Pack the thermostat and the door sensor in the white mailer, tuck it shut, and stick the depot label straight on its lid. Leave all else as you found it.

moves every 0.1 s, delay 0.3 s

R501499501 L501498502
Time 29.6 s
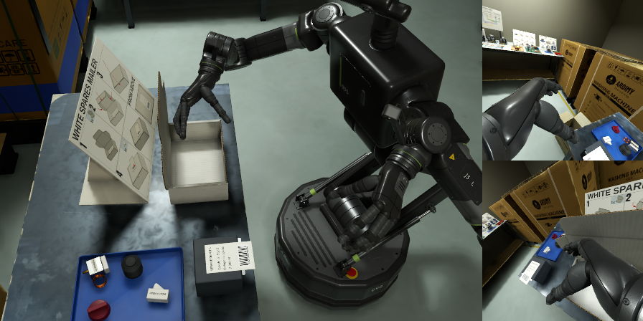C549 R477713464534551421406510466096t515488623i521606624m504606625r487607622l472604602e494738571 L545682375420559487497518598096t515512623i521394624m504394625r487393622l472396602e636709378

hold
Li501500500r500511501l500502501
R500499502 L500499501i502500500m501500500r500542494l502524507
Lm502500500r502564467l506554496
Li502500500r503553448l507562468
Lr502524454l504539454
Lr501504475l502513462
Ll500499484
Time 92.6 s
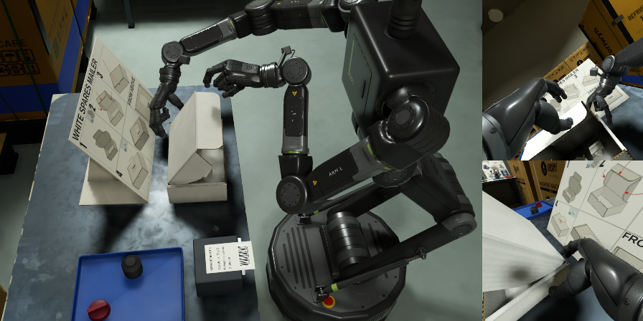C549 R449757506542577451424500434075t515501624i523591626m506592625r490540566l478539560e515707578 L481710497439579507578562490042t515482625i524425626m506425625r490460566l479461559e537737428

hold
hold
hold
hold
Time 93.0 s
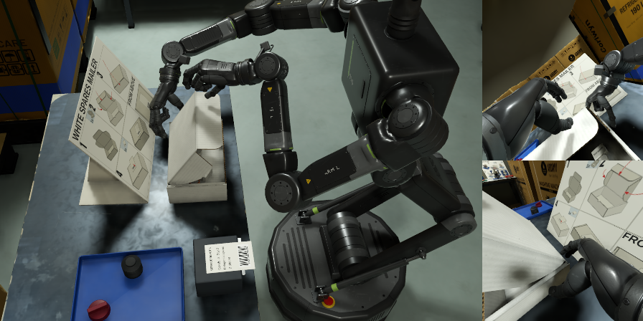C549 R449757506542577451424500434075t515501624i523591626m506592625r490540566l478539560e516707578 L471710496448585509583553486042t515482625i524425626m506425625r490460566l479461559e530729425

hold
L501500499
L501500498499500500500
hold
L501499499
hold
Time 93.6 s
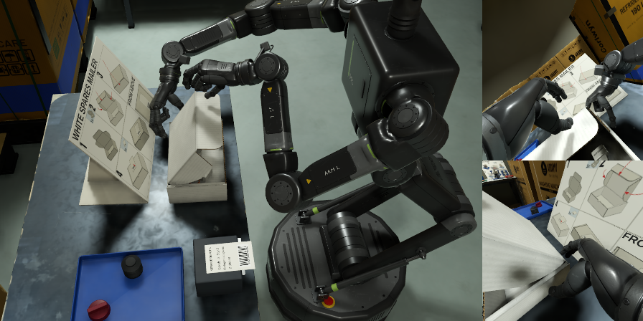C549 R450757506542577451424500434075t515501624i523591626m506592625r490540566l478539560e516707578 L471710496447584509583554486042t515482625i524425626m506425625r490460566l479461559e530730425

hold
R504499502500502500500 L504504500501501501500
R507499504500504501500 L506509500501502501500
L507515499500503501500
L506519499500503500500
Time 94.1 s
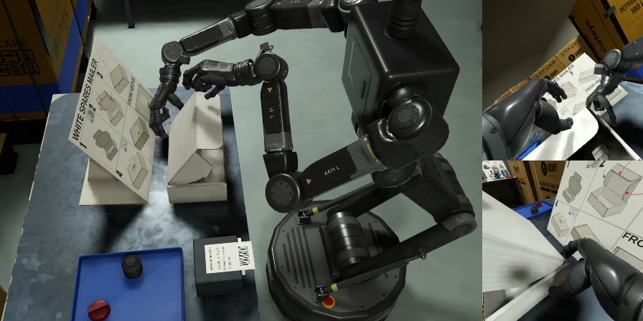C549 R450757506542577451424500435075t515501624i523591626m506592625r490540566l478539560e516707578 L471711495447584509583553485042t515482625i524425626m506425625r490460566l479461559e530730425

L503521499500501498500
L499523499499500496500t500497500i500503500m500503500
L496523499499500496500t500495499m500503499
L496523499499500497500t501481496i499510498m500509497r500500498l500500498e505504494
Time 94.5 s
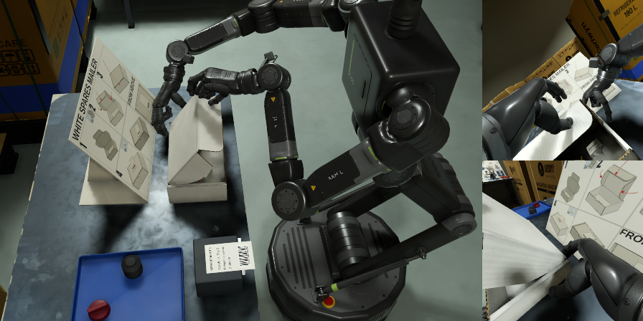C549 R451757507540577450422499437075t515501624i523591626m506592625r490540566l478539560e518707581 L473718496447584511582554482041t515481624i524425626m506425625r490460566l479461559e534733422

L501522498501500505500t503467490i498517496m499516495r500500497e512509488
R502499499i501498500 L506523497503500513500t503470490l501500497e523517482
Ri501497500 L510525497504500517500t502483495i499511498m500507499r500500497e529520481
L511525498504500517500t499498500i500505499m500501501r500500497l501499498e529518483
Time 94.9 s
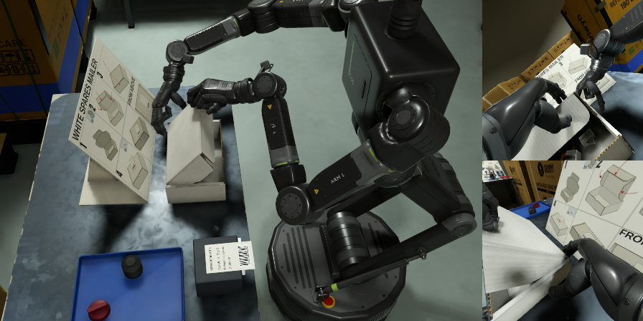C549 R451757507540577450422499437076t515501624i523594625m506592625r490540566l478539560e518707581 L472727496451586510585550482028t515473623i524430625m506431624r490460565l479461559e536736420

Ri501495500 L510527498503500512500t498506502i500500501m501497502l500500498e525514488
Ri501494500 L508526498501500507500t497508503i500499501m500496502r500500497l500500498e519510492
Ri502492501 L505521499t497508502i500499501l500500498e512506496
Ri502492501 L504515499m500498501r500499498e508504498
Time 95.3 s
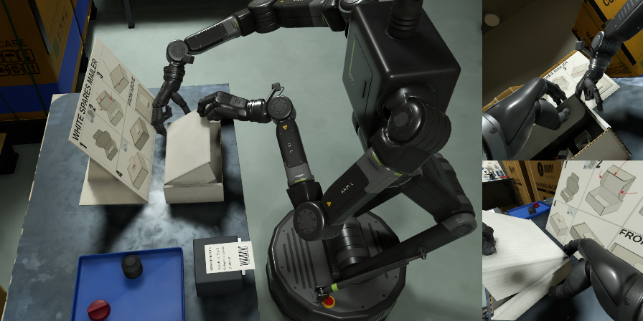C549 R451757507540577450422499438077t515501624i523595625m506592625r490540566l478539560e518707581 L476736496432572515571569485011t516463621i523435624m506438623r490460562l479460556e547743413

Ri502491501 L502509499i500499500m500498501r499498500l500499500e504502499
Ri501491501 Lt499500500r499499501l500500501
Ri501491501 Lt499500500r500500503l500500502
Ri501490501 L499500498l500501502
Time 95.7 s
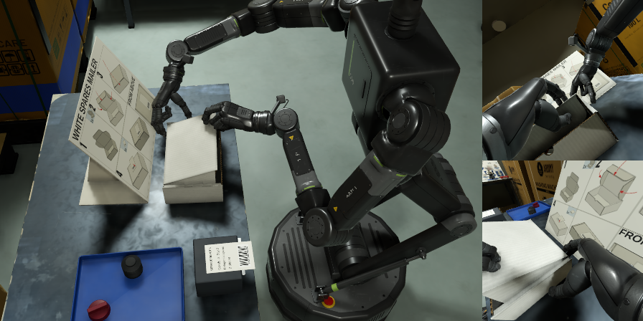C549 R451757507540577450422500438077t515501624i524595625m506592625r490540566l478539560e518707581 L479744496430569515568572485025t515473624i523433625m506434625r490460559l479460554e553746411

Lt499500500
L501500497500499497500t500499500r500500499l500500499
Ri501491501 L504502497499499493500t500499500i500499500
L506503497497500489500t500501500i500499500m500499500
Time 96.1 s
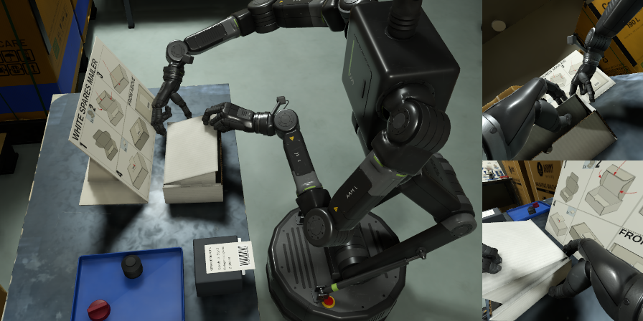C549 R451757507540577450422500438076t515501624i524593625m506592625r490540566l478539560e518707581 L479744496430570515568572485027t515474624i523431625m506432625r490459562l478460556e554747411

L507504497496500487500t500501500i500498500m500498500
L506506498496500485500t499501500i500498500m500498500
Ri500497500 L505509499496500485500t499504500i500495500m500495500l500500501
Ri500499500 L505513500497500489500t499507500i500493500m500493500r500500502l500500502e495498504
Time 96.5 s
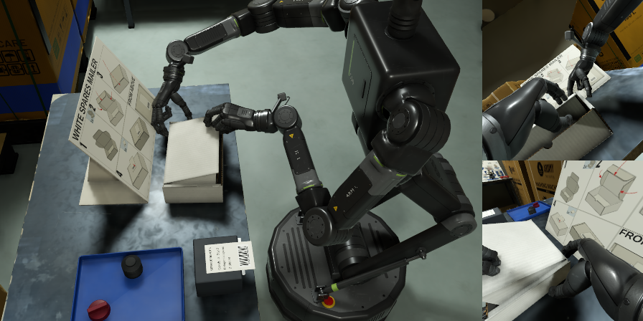C549 R451757507540577450422500438074t515501624i524588626m506592625r490540566l478539560e518707581 L481745495438578513576563484032t516477624i523430625m506430625r490459561l478460555e553746412

L505517499498500493500t499511500i500493499m500493499l501501504
Ri499501500 L503515499t500506500i500495500l501501503
Ri499502500 L502512499500500498500t500501500i500499500r500500502l501501502
Ri499502500 L501508499i500501500r500500502l500500502
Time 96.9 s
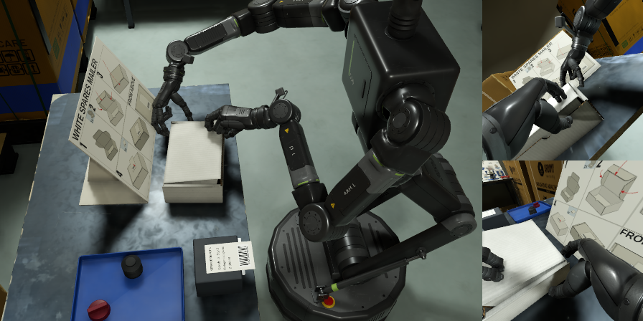C549 R451757507540577450422500437073t515501624i524587626m506592625r490540566l478539560e518707581 L484751495453588509586548481043t515481624i524423625m506423625r490460562l478460556e551746414

Ri500503500 Li500502500m500501501
Ri500503500 Lm500502501r500500502
hold
R500497500 L500498499t500498500i500502500
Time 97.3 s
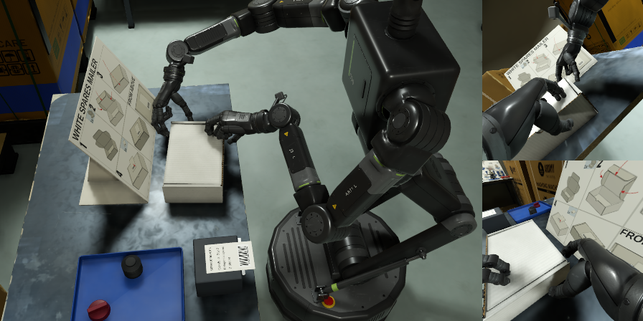C549 R451757507540577450422500437074t515501624i523589626m506592625r490540566l478539560e518707581 L485755495455589509587546481049t515484624i524421625m506419624r490460564l479461559e553746414

R498489503 L500488499t500496500i500505500m500507500
R497480507t500503500i500499500m500497500 L501477499500500501500t500496500m500511500
R498479507500499504500t500508500i500494500m500492500 L502471494500499504500t500496500i500505500m500505500
R500482505500498509500t500512500i500490500m500488500 L504474486501497507500t500496500i500504500m500505500e498498493
R503484504501496514500t500512500i500490500m500488500 L506483475501494511500i500504500e508501482
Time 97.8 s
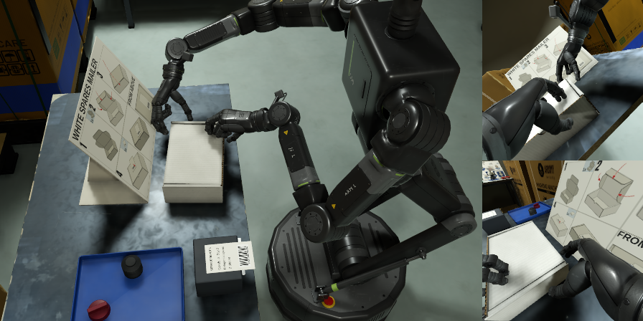C549 R450754508540577450422500437075t515501624i523591626m506592625r490540566l478539560e518706581 L484752495455589509587546481042t515482624i524425625m506424625r490460566l479461560e552746414

R504484504501495517500t500511500i500490500m500488500 L508493466501492515500t500501500i501500500m500501500e518504473
R506485503501495518500t500510500i500489500m500488500 L509499464501492516500t501489498i500505499m500506498r500500499l500500499
R508485504501495519500t500509500i500488500m500488500e514495517 L508501464501492517500t500499500i500501500m500501500r500500501l501500500
R508486504501496518500t500509500i500486500m500487500 L508501465501492517500t501491498i499505499m500504499r499500500l500500499
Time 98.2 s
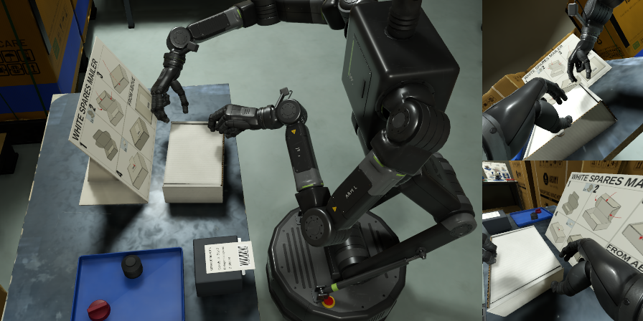C549 R450747511530582452426488434052t515514624i523581626m506579626r490540566l478539560e520703586 L486743487444583507582556487032t515477624i524430625m506430625r490460566l479461560e552746411

R508488504501496518500t500510500i500486500m500487500 L508502464501492517500t499503501i500499501m500497501r500500501l501500500
R508490502501495518500t500510500i500492500m500494500 L509502462501492517500e523497473
R508490502501495518500t500511500i500493499m500495499 L510503459501492517500e521494472
R507491502501495518500t500509497i499492497m500494497r500500499l500501499 L511503459501492516500e521493474
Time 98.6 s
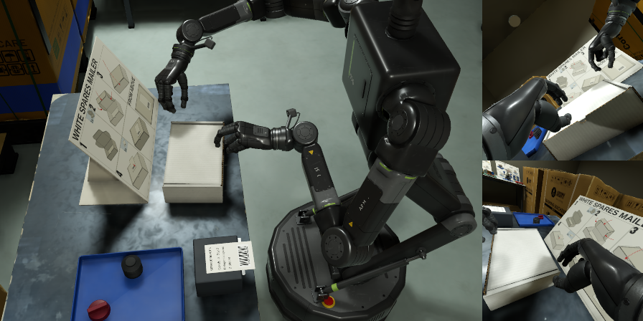C549 R452741513509588454436470429026t515524625i524566626m506564626r490540566l478539560e526701593 L489742472425566500566575496024t516472623i523433625m506433624r490460566l479461559e563747398

R507492502501495517500t500501500i500497500m500498500r500501500l501500500 L513504460501493514500t500501500e520491475
R506493502501496514500t500502499i500499500m500499500r500501500 L515503460500496509500
R504495501500497511500t501516495i499494498m499495498r500500499l500500499 L516503460500498503500
R502497500500499506500t500500501i500501500m500501501r500499500l500500501 L518504457
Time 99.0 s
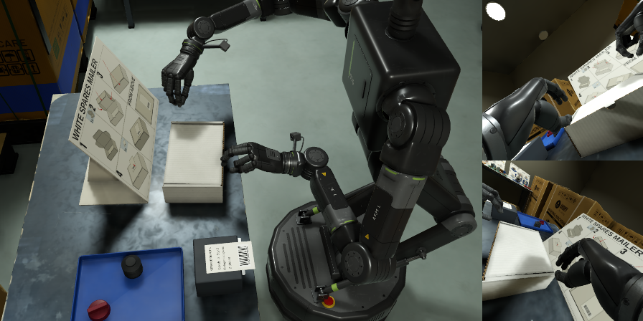C549 R454737514488589455452455424004t515537623i523555624m506555624r490540566l478539559e532702598 L493743455412546491546589504029t515475624i524431626m506431625r490460566l479461559e573745386

Rt500504499i500498499m500498499l500501500 L520505454
Rt499493502i501503501m500504501r500500501l500500501 L522505453e520465463
Rm500502501 L522505453e518462465
L522506452e518461469
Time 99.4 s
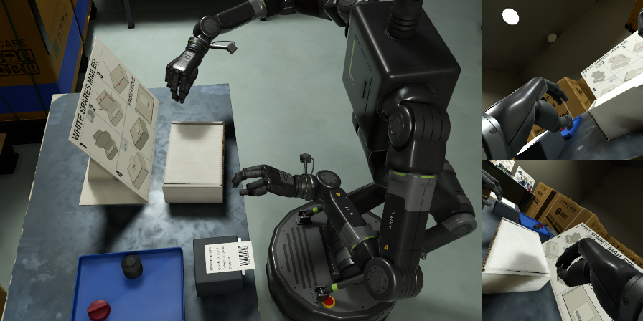C549 R455736515478587455461450423000t515542623i523554625m506554624r490540565l479539559e536703600 L501745437410542489542591505030t515476624i524431626m506430625r490460566l479461559e583737373

L520506452
L514509453
L507512453
L500512461
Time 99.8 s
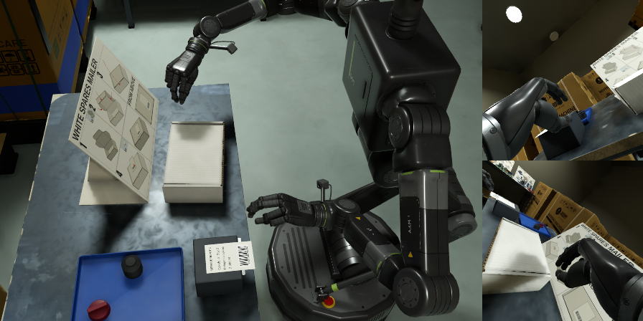C549 R455736515478587455461450423005t515537624i524556625m506557626r490540566l478539560e536703600 L511747417410542489542591505030t515476624i524431626m506430625r490460566l479461559e592721357

L497510471
L497506484
hold
L500499500
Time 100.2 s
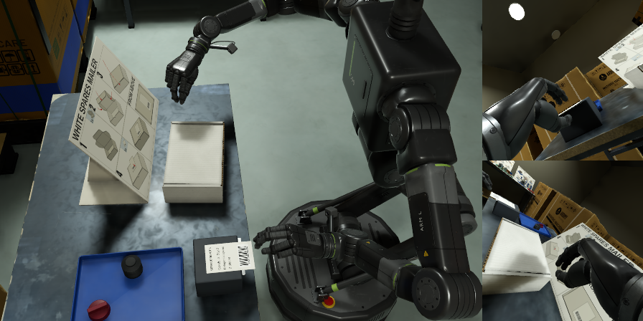C549 R455736515478587455461450423005t515537624i524556625m506557626r490540566l478539560e536703600 L513752398410542489541591505030t515476624i524431626m506430625r490460566l479461559e596708350

hold
hold
hold
L500500501
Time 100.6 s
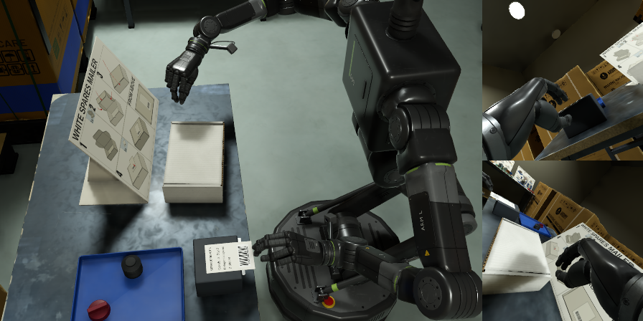C549 R455736515478587455461450423005t515537624i524556625m506557626r490540566l478539560e536703600 L513753396410542489542591505030t515476624i524431626m506430625r490460566l479461559e596706350

L499500501
hold
R499500500
L500499501
R500500500
L496499500
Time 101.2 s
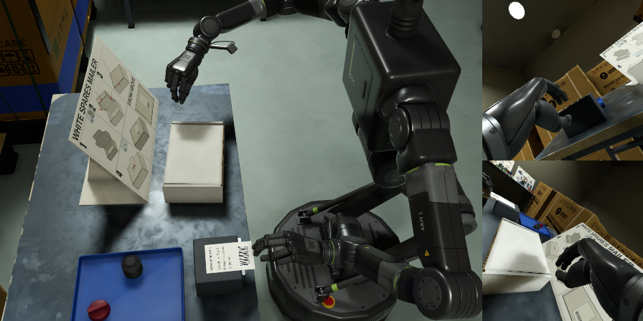C549 R455736515478587455461450423005t515537624i524556625m506557626r490540566l478539560e536703600 L513753396410542489542591505030t515476624i524431626m506430625r490460566l479461559e596706350

L489499499
L484499499
L483499499
L487500498
